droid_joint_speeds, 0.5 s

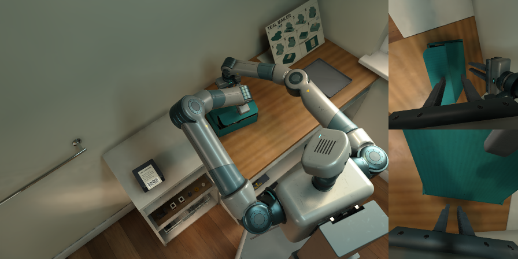R joints 96 0 -113 43 -74 73 41, 809 -17 82, 12 0 -99, 0 100 0, 24. L joints 123 14 -126 108 -95 48 4, 652 6 180, 43 -14 -89, 90 1 44, 48. Torso joints 689. Base. Camera -193 480 1455, 53 -15 -84, -39 -92 -9

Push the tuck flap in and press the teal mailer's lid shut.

[-0.03, -0.02, 0.01, -0.04, 0.00, 0.00, -0.01, 0.81, 0.00, 0.00, 0.00, 0.00, 0.00, 0.00, 0.00, 0.62, 0.000, 0.000, 0.000, 0.000]
